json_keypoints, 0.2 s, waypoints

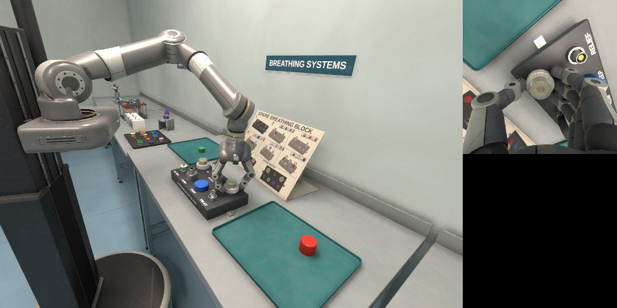R 558 -131 77, -3 1 -100, -95 30 4, 51, tips 0 -38 175, 30 30 177, 0 37 178, -30 30 177. Base. Camera 355 -786 487, 26 88 -39, 96 -27 4
{"arm": {"points": [562.3, -132.2, 196.9, 592.1, -141.8, 75.7, 524.1, -120.5, 78.3], "thumb": [0.0, -37.6, 175.5], "index": [30.3, 29.6, 177.3], "middle": [0.0, 37.0, 178.4], "ring": [-30.3, 29.7, 177.2]}, "base": [0.0, 0.0, 0.000]}

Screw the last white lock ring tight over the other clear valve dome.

{"arm": {"points": [560.5, -134.6, 195.8, 578.2, -151.4, 74.9, 536.5, -112.8, 76.8], "thumb": [0.0, -31.0, 174.2], "index": [30.3, 31.2, 177.1], "middle": [0.0, 29.2, 177.1], "ring": [-30.3, 31.4, 177.0]}}
